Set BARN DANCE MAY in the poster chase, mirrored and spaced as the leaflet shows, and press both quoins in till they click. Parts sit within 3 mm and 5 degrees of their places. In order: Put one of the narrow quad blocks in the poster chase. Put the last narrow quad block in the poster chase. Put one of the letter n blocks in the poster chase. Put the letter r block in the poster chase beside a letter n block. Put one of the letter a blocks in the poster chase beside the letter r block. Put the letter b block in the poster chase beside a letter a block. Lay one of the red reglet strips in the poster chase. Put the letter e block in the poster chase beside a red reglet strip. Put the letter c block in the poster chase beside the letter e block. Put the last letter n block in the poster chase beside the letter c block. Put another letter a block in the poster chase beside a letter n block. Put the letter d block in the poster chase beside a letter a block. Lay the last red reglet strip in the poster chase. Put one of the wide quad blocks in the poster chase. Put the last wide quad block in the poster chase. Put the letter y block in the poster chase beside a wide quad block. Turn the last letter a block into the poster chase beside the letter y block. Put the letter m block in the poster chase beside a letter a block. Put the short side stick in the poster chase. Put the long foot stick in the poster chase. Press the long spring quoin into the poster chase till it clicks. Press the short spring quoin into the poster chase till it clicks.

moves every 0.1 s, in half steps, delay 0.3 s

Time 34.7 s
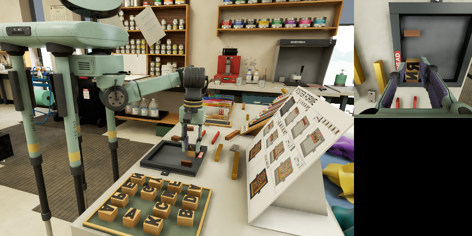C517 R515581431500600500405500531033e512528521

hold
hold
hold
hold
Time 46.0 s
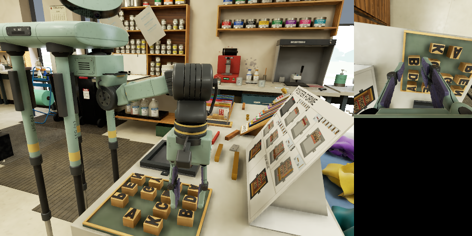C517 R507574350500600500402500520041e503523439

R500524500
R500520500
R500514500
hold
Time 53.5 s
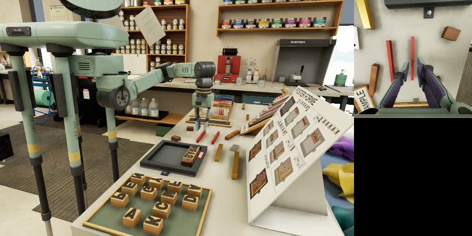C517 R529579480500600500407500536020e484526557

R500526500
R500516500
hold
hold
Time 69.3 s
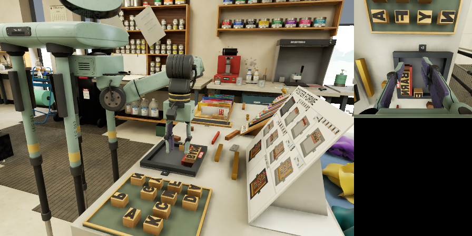C517 R502571404500600501405500530041e516518492

R479502370
R483506382
R486510405
R489514434
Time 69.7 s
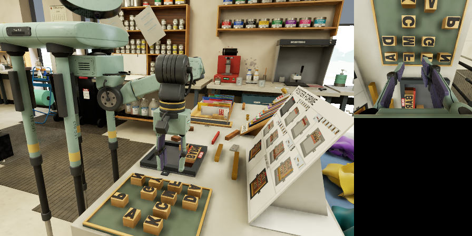C517 R497570378500600501405500530041e513517466

R495516464
R501512486
R502506494
hold
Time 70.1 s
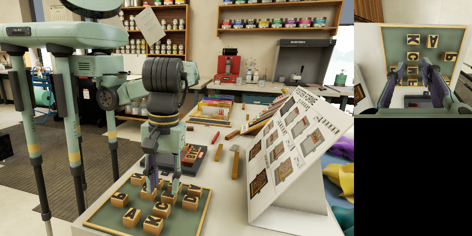C517 R494572357500600501405500530041e506520446

hold
hold
R497510500500498500500
R494520501
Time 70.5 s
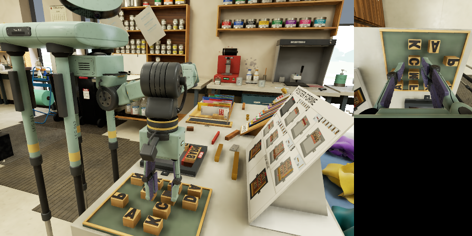C517 R494574355500600500405500530041e505521444

R496528502
R500528500
R500526500
R500522500
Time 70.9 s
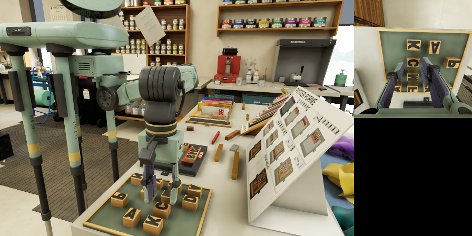C517 R493576355500600500404500529041e505522444

R500512500
hold
hold
R500500500499500502487
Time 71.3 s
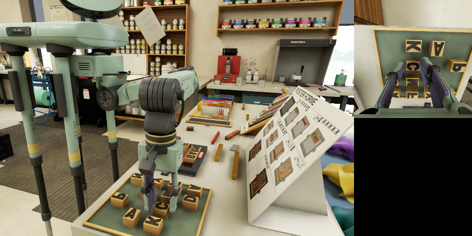C517 R493581355500600500404500529041e506524444

hold
hold
hold
hold
hold
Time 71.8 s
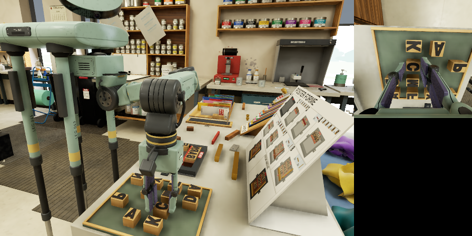C517 R493582355500600500404500529034e507524445

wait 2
R500482500
R500464503
R502454511
R505458526
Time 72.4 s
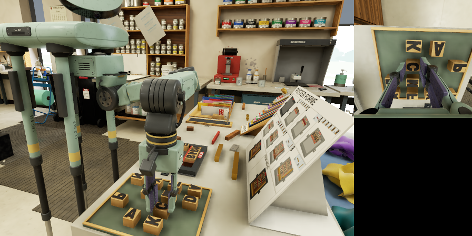C517 R493581355500600500404500529033e507524445

R510464557
R513474590
R519486619
R519494632502502501500
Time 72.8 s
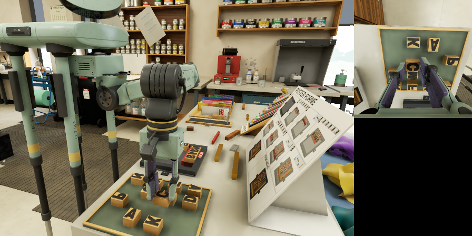C517 R493573358500600499404500529033e507520447

R521500636
R521500636e519506629
R520500637
R520502637
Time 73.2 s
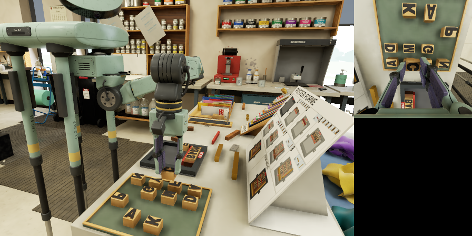C517 R497570380500600499404501530033e513517469

R521502636
R521504636504502501500
R520508624
R514512602
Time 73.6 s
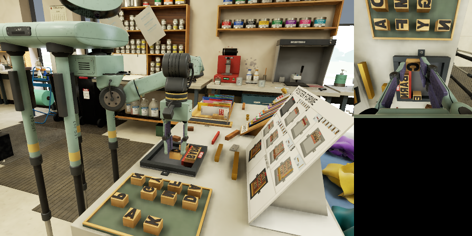C517 R500570404500600498405501530033e516518497

R510518570502500501500
R505522536
R502516514
hold
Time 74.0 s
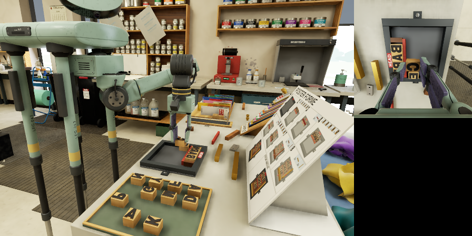C517 R505571433500600500405500531033e510522522

hold
hold
hold
R501508498
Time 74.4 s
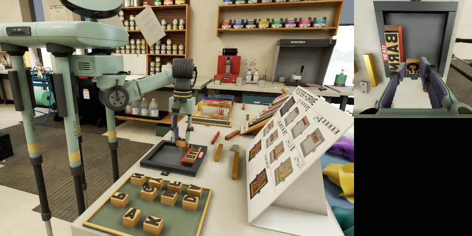C517 R506574438500600500405500531033e508524527

R500516497
R500524497
R500526500
R500526500
R500520500
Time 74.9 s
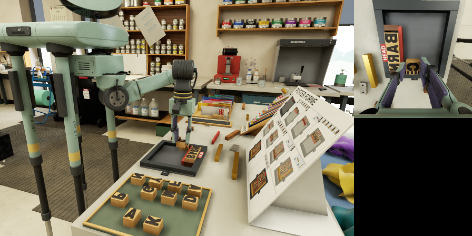C517 R506576437500600500405500531033e509524527

R504512501
R508506503
hold
R502502501500500500510
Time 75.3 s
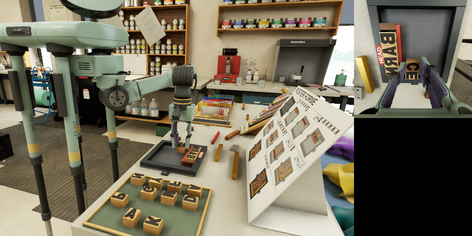C517 R506581437500600500405500531033e509527527

R500502500500500500504
hold
hold
hold
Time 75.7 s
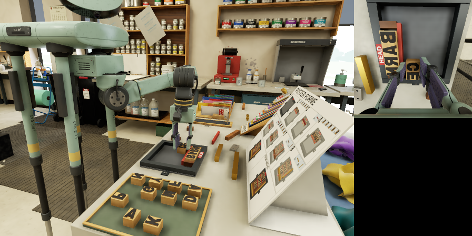C517 R507581438500600500405500531033e509527528

hold
R500488500
R500474500500500500504
R496464495
R492462487
R478466466
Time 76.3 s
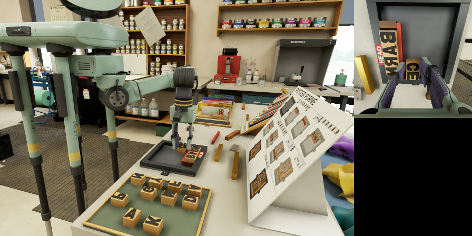C517 R507581438500600500405500531037e509527528

R463474445
R448482422
R439490405
R433496396
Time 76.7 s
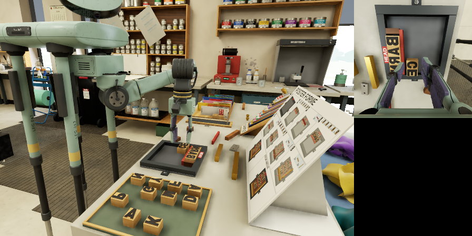C517 R504573435500600500405500531041e510523524

R429498390
R432500394498498499500e510496373
R432502397e509522370
R440506410e501522388
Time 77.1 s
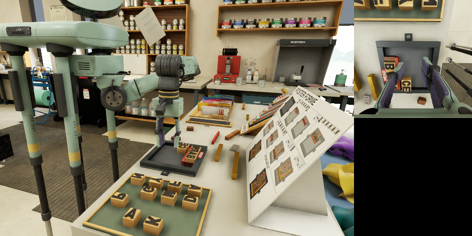C517 R492571416500600501405500531041e514516503

R448510422
R467512448
R480514470
R494510488
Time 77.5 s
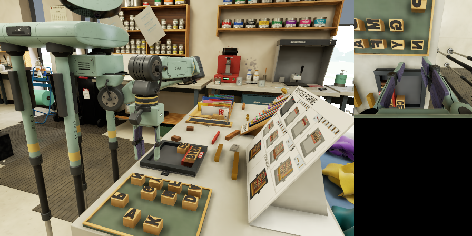C517 R479571395500600501405500530041e515517477

R500504497499500502500
hold
hold
hold
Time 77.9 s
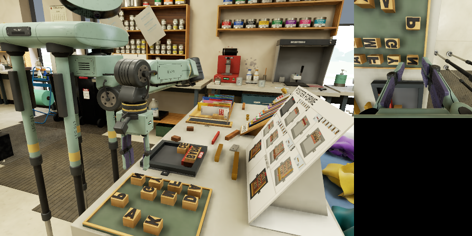C517 R473574387500600500405500530041e514518468

hold
R500510500500504500500
R500522500500506500500
R500528500
R500528500
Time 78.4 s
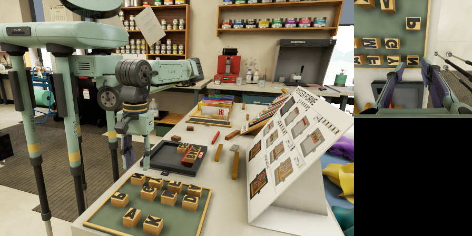C517 R474574387500600500405500530041e514518468

R500526500
R500520500
R500512500
hold
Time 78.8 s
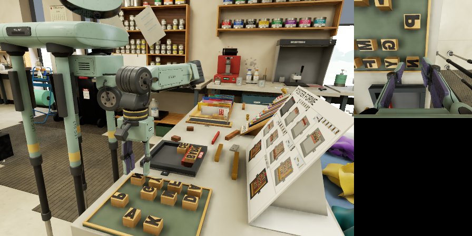C517 R474579387500600500405500533041e515520468

hold
R500500500500500500487
hold
hold
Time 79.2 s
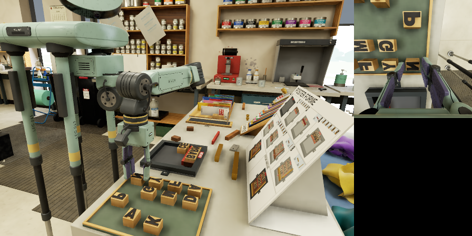C517 R474581387500600500405500533041e515522468

hold
hold
hold
hold
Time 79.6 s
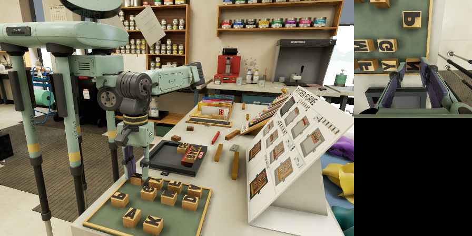C517 R474581387500600500405500533034e515522468

hold
R500482500
R502466501
R508454509
R514456521
R531466545
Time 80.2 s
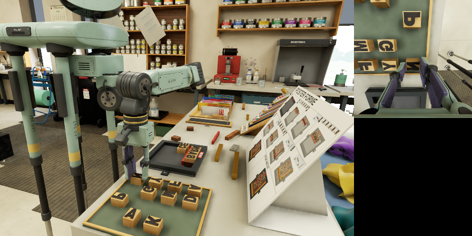C517 R474580387500600500405500533033e515521468

R548476573
R564486592
R571494605500498500500
R575500610
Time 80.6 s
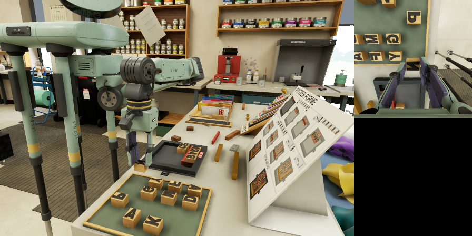C517 R477572392500600500405500533033e515518474

R575502610503498500500
R568508600
R557514585
R537518555
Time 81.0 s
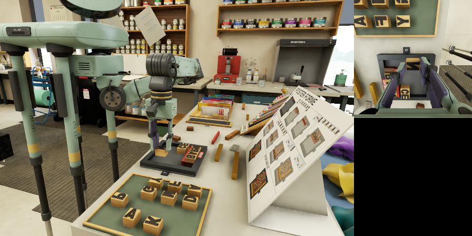C517 R489570410500600499405500532033e516520500

R520520530
R507516510
hold
hold
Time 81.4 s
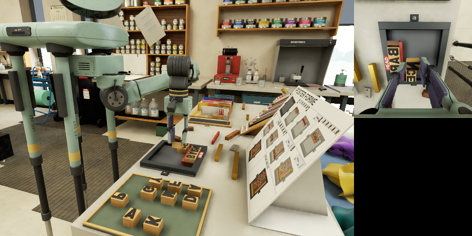C517 R503572430500600499405500531033e513526519

hold
hold
R500506500e504512498
R501514498e504514501
R501524498
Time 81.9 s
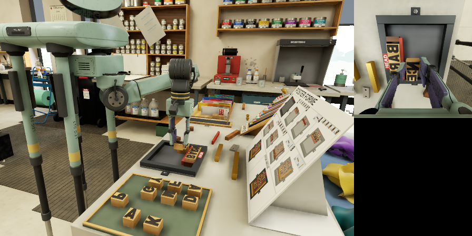C517 R504574431500600500405500531033e512527520

R498526499
R498524499
R500520500
R503514502
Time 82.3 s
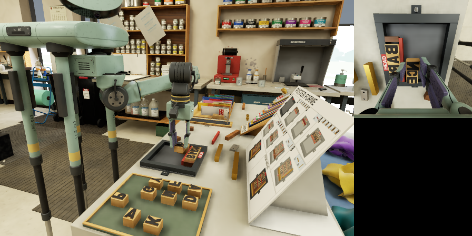C517 R504578431500600500405500531033e513529520

R508506503
R506502502
R502502501500498500510
R499502502500498500504
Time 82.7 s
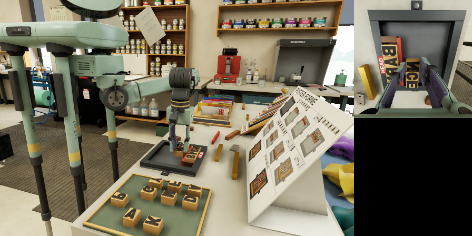C517 R504581431500600500405500531033e513531520

R500500500500500500500
hold
R500500500
hold
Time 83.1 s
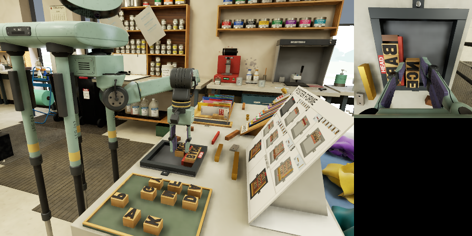C517 R505582432500600500405500531037e513531521

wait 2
R500488500
R500476500500500500504
R502464494
R502462484
R506466462
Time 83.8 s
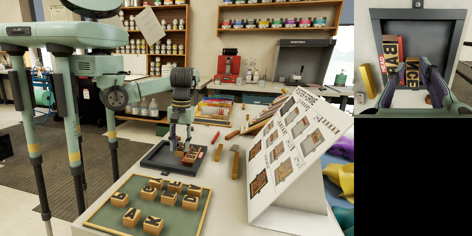C517 R505580432500600500405500531038e513531521

R511472438
R515482409
R518490392
R520496383
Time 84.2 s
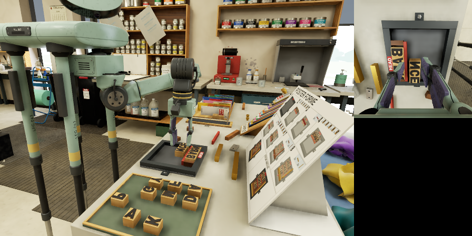C517 R505573426500600500405500531041e514527517

R521498378498498499500
R520502376
R519504380
R517506393
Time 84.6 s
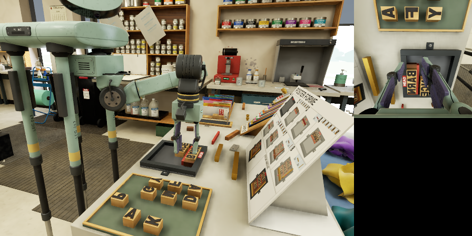C517 R509571404499600501405499531041e517523496

R515508409
R511514441
R507516468
R504510488
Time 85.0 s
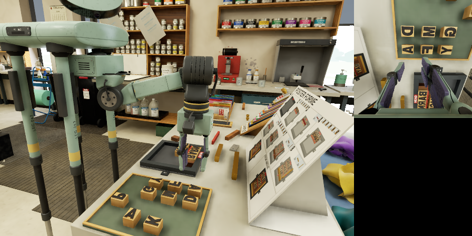C517 R513571380499600501405499530041e516523472

R502504497
hold
hold
hold
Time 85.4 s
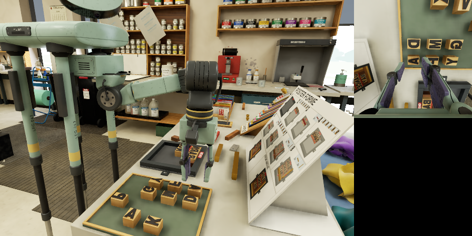C517 R514573374500600500405500530041e515524464

R498510499
R497520498
R498528499
R500528500500502500500
R500526500
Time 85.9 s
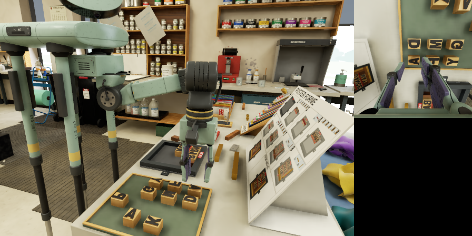C517 R514574374500600500405500530041e515525464

R500520500
R500512500
hold
hold
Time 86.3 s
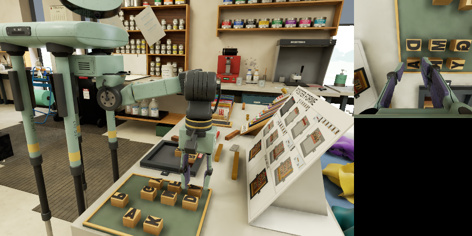C517 R514580374500600500405500531041e516527464

R500500500500500500487
hold
hold
hold
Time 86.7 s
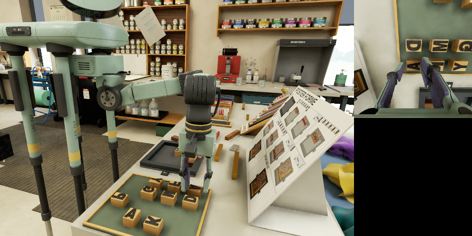C517 R514581374500600500405500531041e516528464

hold
hold
hold
hold
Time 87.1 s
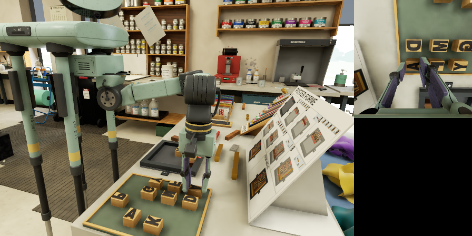C517 R514581374500600500405500531033e516528464

R500482500
R499464502
R498454509
R495456524
R488466553
R480476580e513492577
R475484608
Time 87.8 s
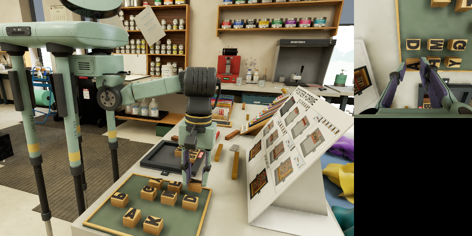C517 R514576375500600500405500531033e515525464

R471492623
R468498633
R468502631
R471508616
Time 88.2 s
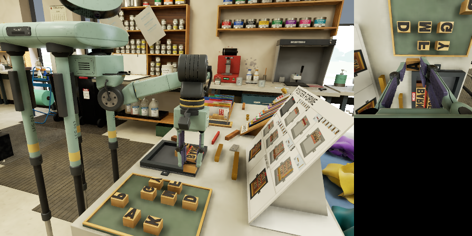C517 R510570390501600499405501531033e517523479

R476514599
R483520567
R492520534
R498516513
